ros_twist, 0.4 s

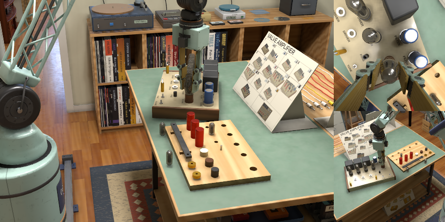R 665 261 127, 0 0 -100, 64 -77 0, 43. Camera 233 -1270 809, 19 87 -45, 98 -22 0

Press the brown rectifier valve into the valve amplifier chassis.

twist: {linear: {x: 0.000, y: 0.000, z: 0.010}, angular: {x: 0.00, y: 0.00, z: 0.00}}
gripper: {position: 0.054}
